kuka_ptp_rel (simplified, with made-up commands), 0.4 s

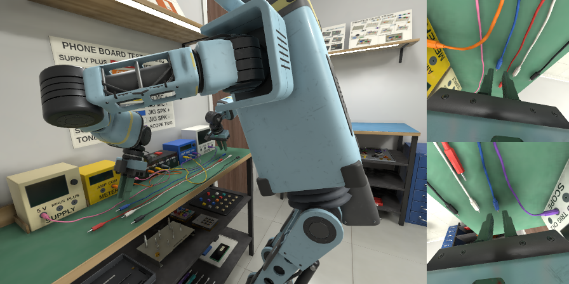R joints 103 46 -114 108 -113 88 -22, 434 -324 848, 1 -42 -91, 100 -1 1, 20. L joints 100 47 -109 107 65 -90 155, 437 326 847, 0 42 -91, -100 1 0, 20. Torso joints 467. Base. Camera -157 659 1143, 54 -81 -22, -84 -54 -6

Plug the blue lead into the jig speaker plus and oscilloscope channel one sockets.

R: PTP_REL {A1 -2.28, A2 -1.67, A3 -0.27, A4 -2.19, A5 -0.69, A6 -1.23, A7 0.89}
L: PTP_REL {A1 -1.92, A2 -0.38, A3 -0.71, A4 -0.63, A5 -2.47, A6 2.20, A7 -1.27}
